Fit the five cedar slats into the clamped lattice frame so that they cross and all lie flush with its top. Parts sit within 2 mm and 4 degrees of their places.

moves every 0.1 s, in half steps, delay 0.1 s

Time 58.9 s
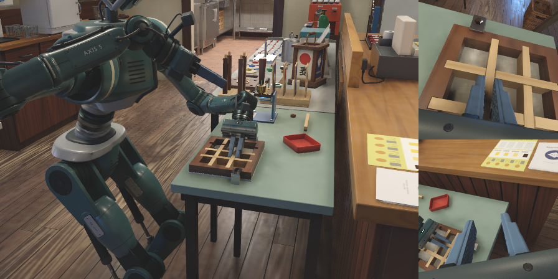C521 R507557483581555520524500403036e402549433 L519629540477560423404500528011e491615642

hold
L499502501500500500515
hold
L500500500
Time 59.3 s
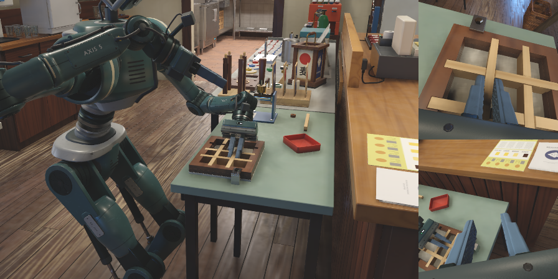C521 R507557483581555520524501403036e402549433 L519629540477560423404500528017e491615642

hold
L501492501501500499510
L501478504
L508460512500494500500
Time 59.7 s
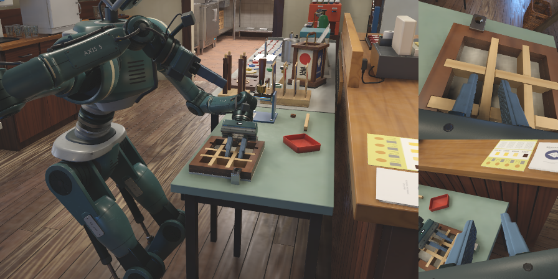C521 R507557483581555520524501403036e402549433 L519629540478560423404500528035e491615643

L519442521501486501500
L528444528501476501500
L535462533501468499500
L538484533501464499500
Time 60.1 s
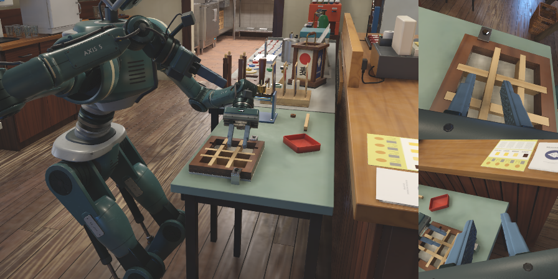C521 R507557483581554520524501403036e402549433 L523618544485561422402500519036e493612646

L540492532500462500500
L540498532500460500500
L538500533503460500500e476506519
L538498533503462500500
